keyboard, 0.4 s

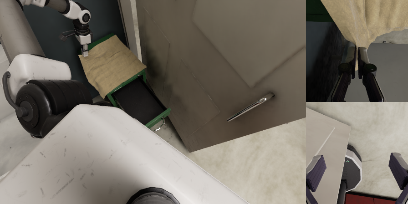R 504 658 202, 0 100 0, 80 0 -60, 96. L -375 667 564, -27 95 -19, 59 1 -81, 3. Camera 1421, 0 93 38, 100 0 0

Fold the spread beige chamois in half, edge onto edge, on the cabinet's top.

L> d44 r6 s58 k3 j4 z4
